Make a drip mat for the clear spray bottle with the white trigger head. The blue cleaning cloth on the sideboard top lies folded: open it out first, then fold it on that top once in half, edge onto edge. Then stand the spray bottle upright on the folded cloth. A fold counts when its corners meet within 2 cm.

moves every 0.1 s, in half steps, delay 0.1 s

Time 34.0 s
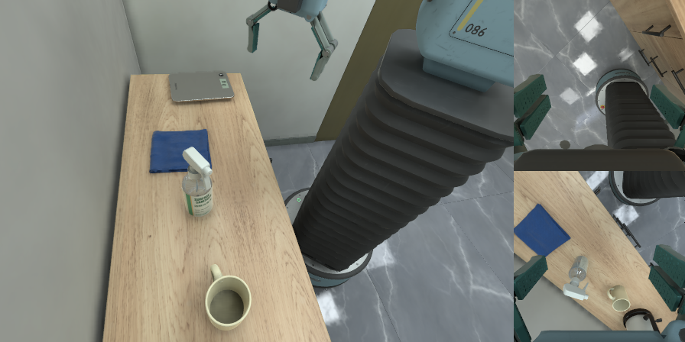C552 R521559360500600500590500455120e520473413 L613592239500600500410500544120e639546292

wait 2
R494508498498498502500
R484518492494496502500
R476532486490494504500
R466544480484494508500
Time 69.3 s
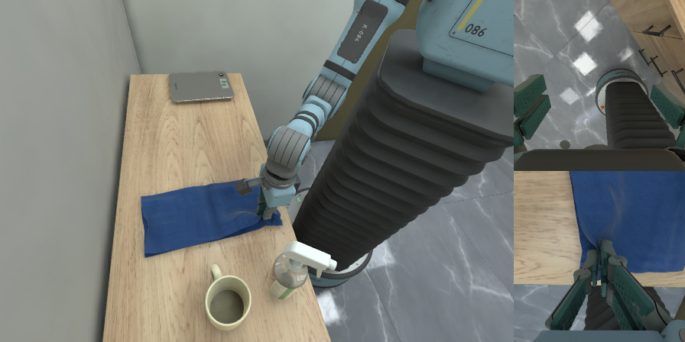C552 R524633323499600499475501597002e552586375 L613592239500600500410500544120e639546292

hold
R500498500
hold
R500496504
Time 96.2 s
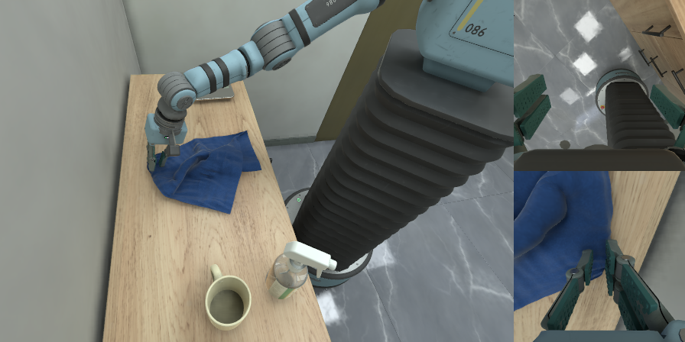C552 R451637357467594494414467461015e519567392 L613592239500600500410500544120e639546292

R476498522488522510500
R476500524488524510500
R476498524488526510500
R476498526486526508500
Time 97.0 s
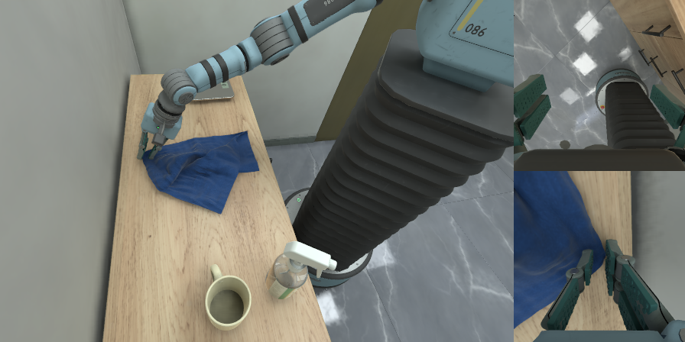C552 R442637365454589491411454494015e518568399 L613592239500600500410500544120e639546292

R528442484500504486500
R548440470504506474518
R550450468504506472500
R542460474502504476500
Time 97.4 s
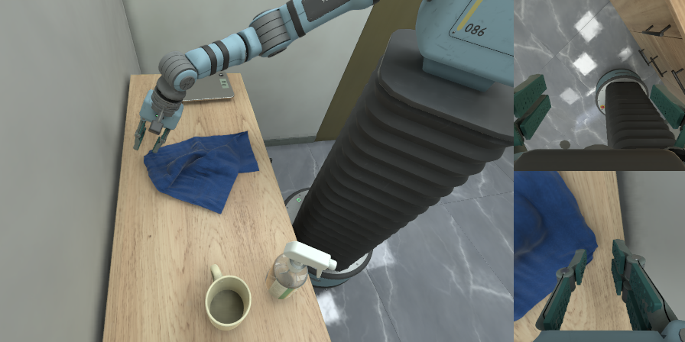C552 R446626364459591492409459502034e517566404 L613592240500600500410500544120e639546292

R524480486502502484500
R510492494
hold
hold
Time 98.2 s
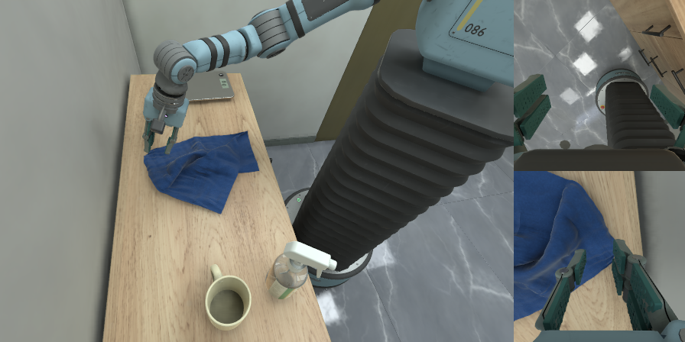C552 R455622358472596495404472505034e516566400 L613592240500600500410500544120e639546292

R586514448502514482500
R590516446502514480500
R592516446502514478500
R592516446500514478500
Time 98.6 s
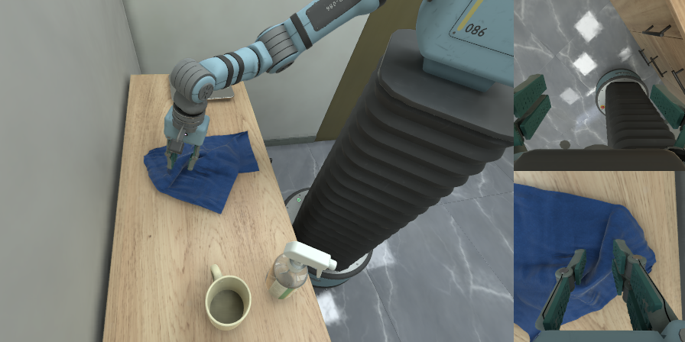C552 R472625348483599499402483514034e522571393 L613592239500600500410500544120e639546292

R590520446500512482500
R584522450502508486500
R566520460500504492500
R548518472500502496500
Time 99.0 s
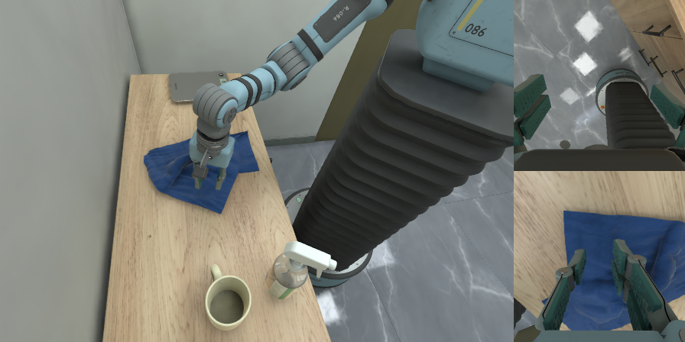C552 R490629337495600500403495522034e529576385 L613592239500600500410500544120e639546292

R526512486
hold
R500500500
hold
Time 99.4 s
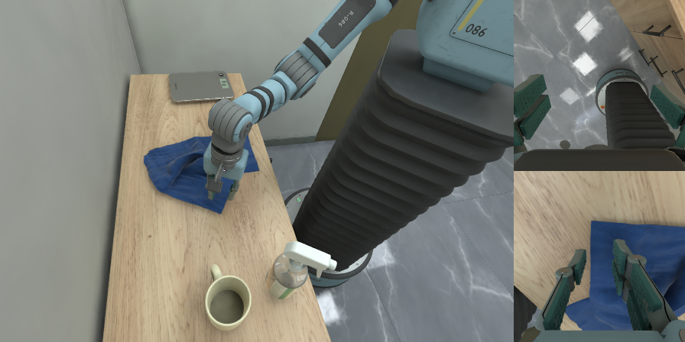C552 R496631333496600501403496523034e533578382 L613592239500600500410500544120e639546292

R500502500500500500497
R502514500500504498500
R502526500500506498500
R502530500498506498500
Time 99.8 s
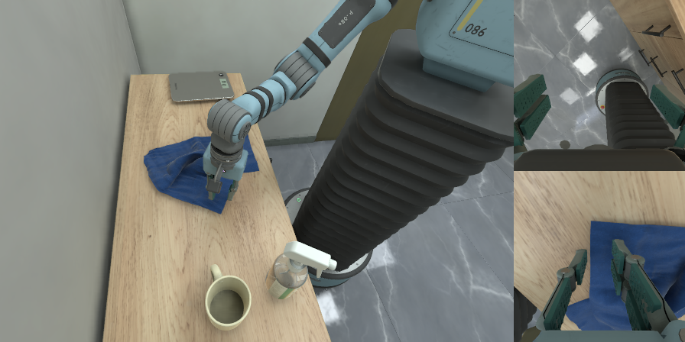C552 R496633333497600501403497524031e533578382 L613592239500600500410500544120e639546292

R500526500498504498500
R500520500
R500514500500500500493
R496508500
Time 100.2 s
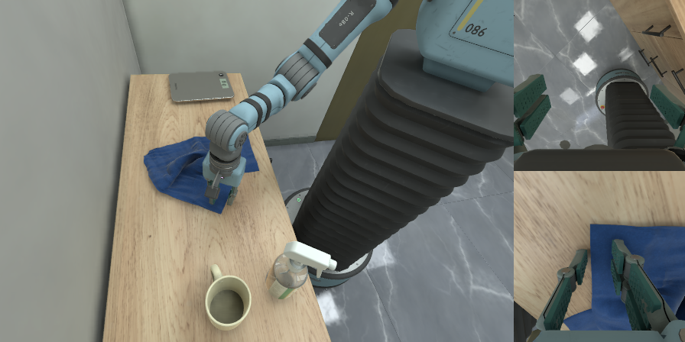C552 R496638333499600500404499527031e534578381 L613592239500600500410500544120e639546292

R494506502500500500486
R492506502
R490506502500500500492
R490508504
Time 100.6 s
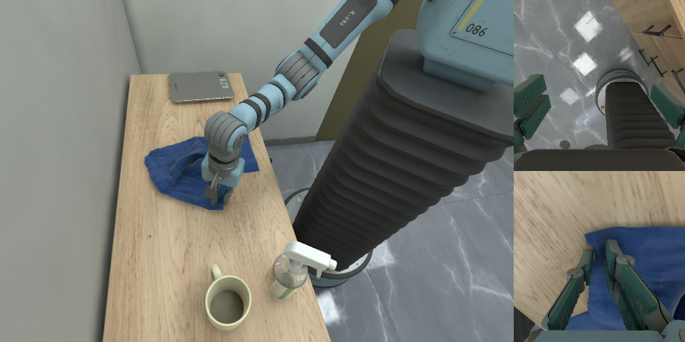C552 R495639334498600500404498527015e533578380 L613592240500600500410500544120e639546292

R490506504500500500495
R490508504
R490508504
hold
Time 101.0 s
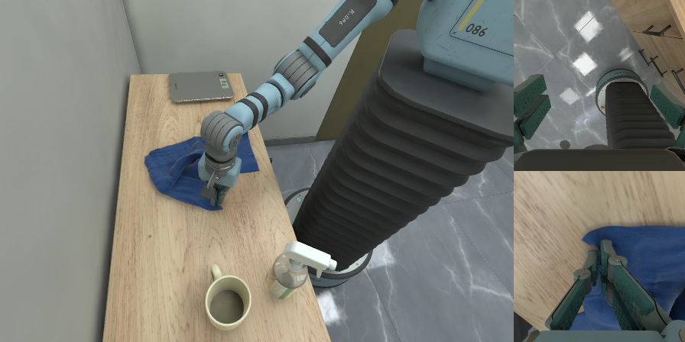C552 R494639334498600500404498527002e532577380 L613592240500600500410500544120e639546292

R496504502
R496488502
R494468504
R494454502
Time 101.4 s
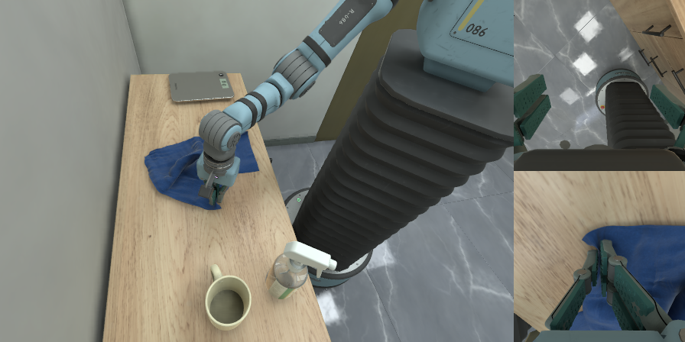C552 R493638334498600500404498527002e532577380 L613592239500600500410500544120e639546292

R496454502
R498470502
R500486502
hold
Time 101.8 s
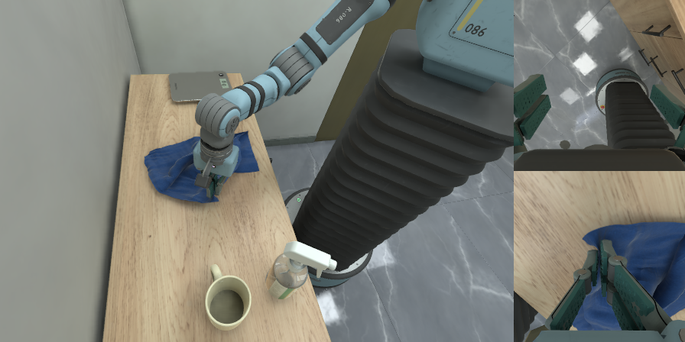C552 R492630335498600500404498527002e530576382 L613592240500600500410500544120e639546292

R498500500
hold
hold
R498496502500502500500
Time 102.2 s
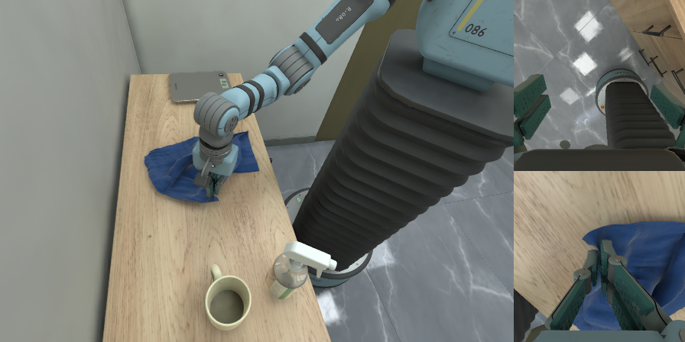C552 R491630335498600500404498527002e530575382 L613592239500600500410500544120e639546292

R488484512498510500500
R472468524496518500500
R454452538494522502500
R440440548492522504500
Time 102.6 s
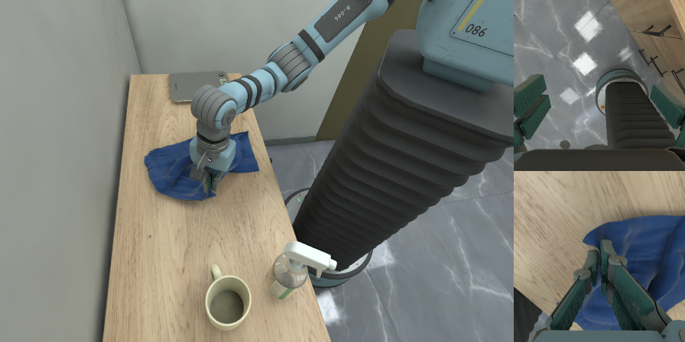C552 R489627337498600499406498533002e527574385 L613592239500600500410500544120e639546292

R436436552492514506500
R432440554490504510500
R424458558488502514500
R422484560488508514500
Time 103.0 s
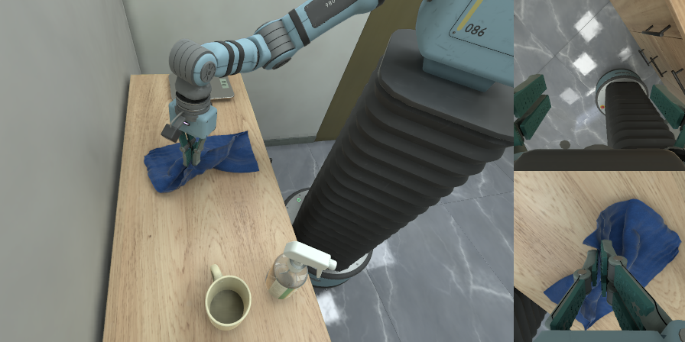C552 R476614347493599493409496542002e518567397 L613592239500600500410500544120e639546292

R422512560488518512500
R424538558488528508500
R430558550490538502500
R438568544492546500500
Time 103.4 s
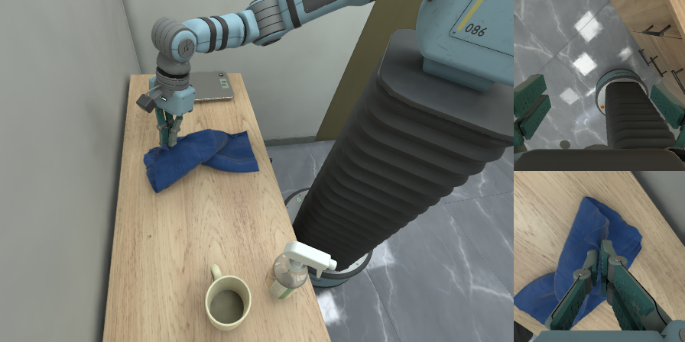C552 R460616359485598486415495552002e513561407 L613592240500600500410500544120e639546292

R454562532494544498500
R468550524496536500500
R484530512498522500500
hold
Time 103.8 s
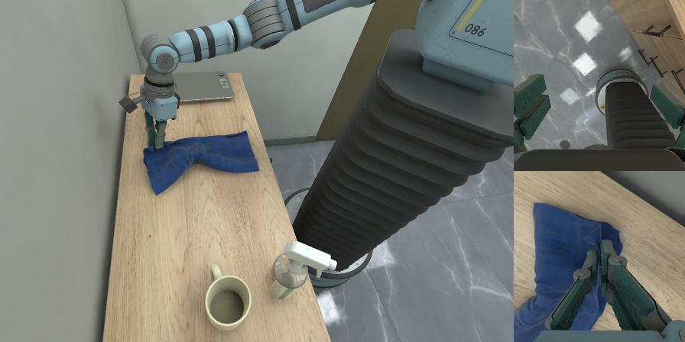C552 R450628366484597484433501575002e513560401 L613592239500600500410500544120e639546292

hold
hold
hold
R500516502
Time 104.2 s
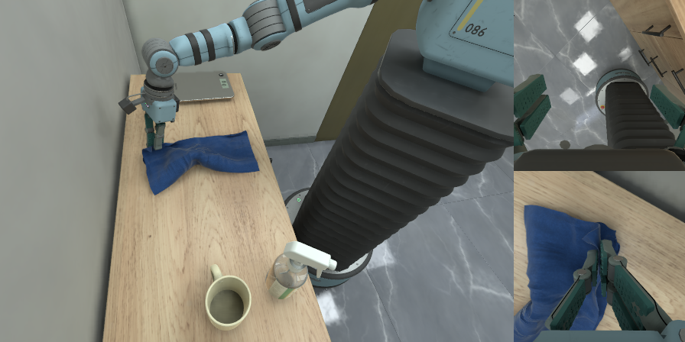C552 R449629367482597485436500577002e513560400 L613592239500600500410500544120e639546292

R500530504500500502500
R498538504500500504500
R498534504500500504514
R496520504
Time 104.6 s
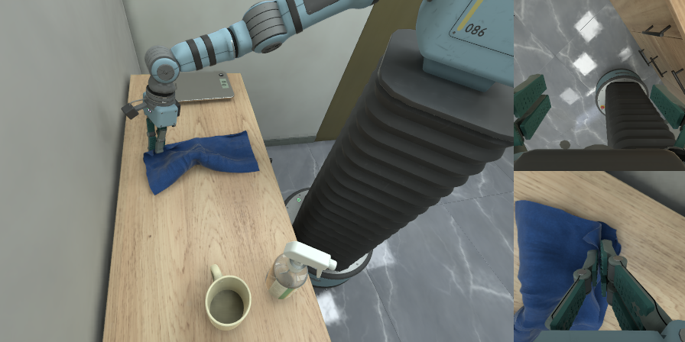C552 R449633367482597485436500577002e513561397 L613592239500600500410500544120e639546292

R494504506502500504508
R494486506502492514500
R496476504502484522500
R492486506498494514500
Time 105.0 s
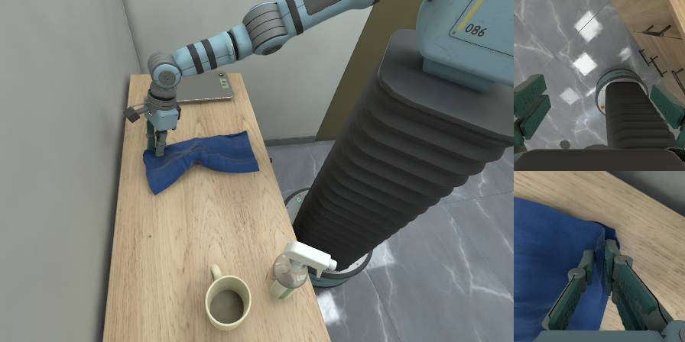C552 R448636368478596485435496576012e514562398 L613592239500600500410500544120e639546292

R480502512496510504500
R476516512496512500500
R482520508498506502500
R490516506
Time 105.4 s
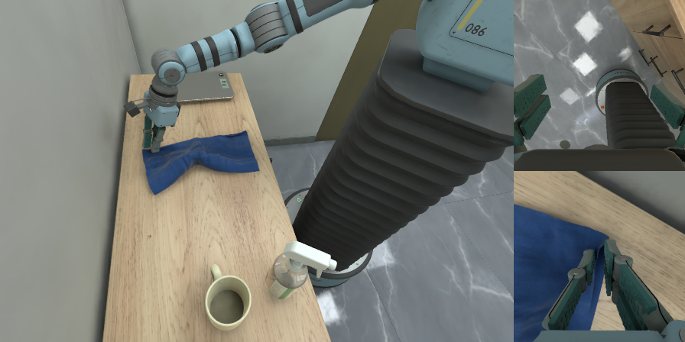C552 R445635370472595484436494577012e514562400 L613592240500600500410500544120e639546292

R496506504500500502513
R504484500
R510466498502496502525
R514456496504488504500
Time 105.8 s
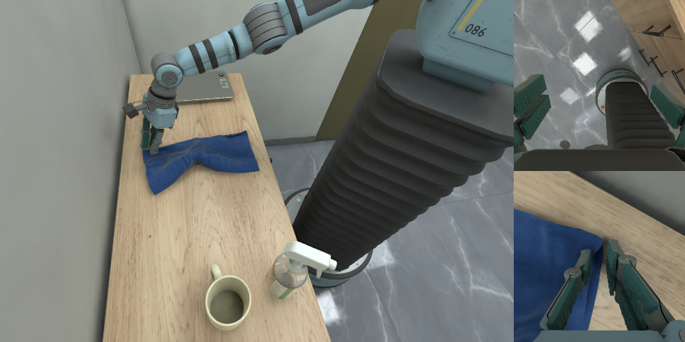C552 R443636371471594484436493577025e514562399 L613592239500600500410500544120e639546292

R514456494506480504500
R510472496
R504490498
R500498500500498498500
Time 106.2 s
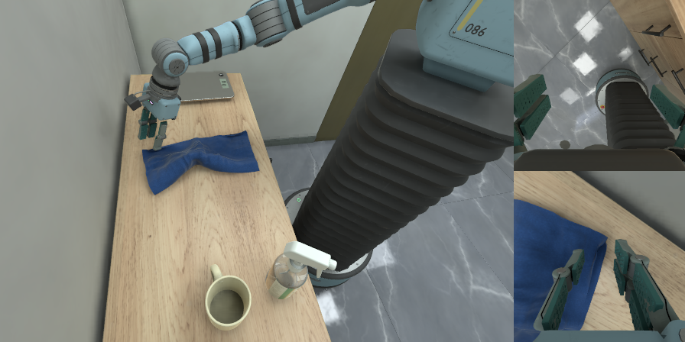C552 R446628370470594485430489570038e515562408 L613592240500600500410500544120e639546292

hold
hold
R518484496506486498476
R536470492514470494500
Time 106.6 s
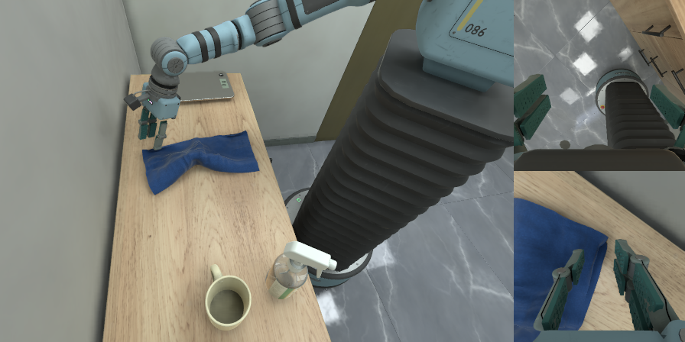C552 R446628370471594484429490570038e514562408 L613592239500600500410500544120e639546292

R556466490520452492500
R566474488522442488500
R572484486524436486500
R572494484522436482500
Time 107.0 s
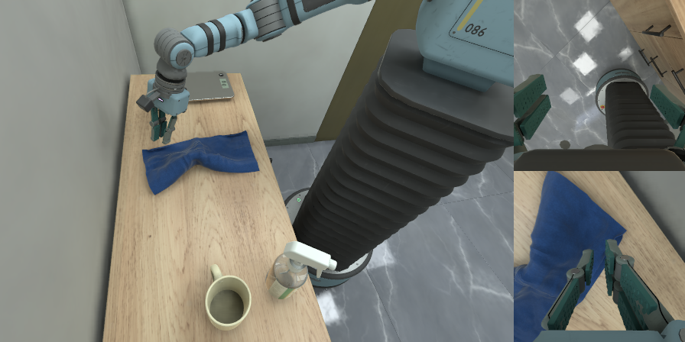C552 R456622368478597489412486545014e514561413 L613592240500600500410500544120e639546292

R572502484520436480500
R570504486516438480500
R562506488512444482500
R550510490510456486500
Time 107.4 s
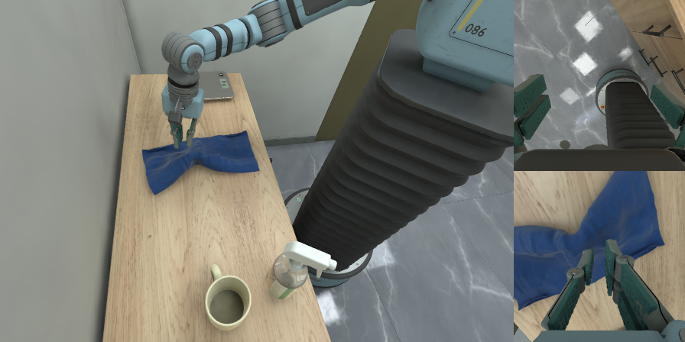C552 R470622365493600496400493501014e516564410 L613592239500600500410500544120e639546292

R534522490506474490500
R520536492
R508542492
R506544490
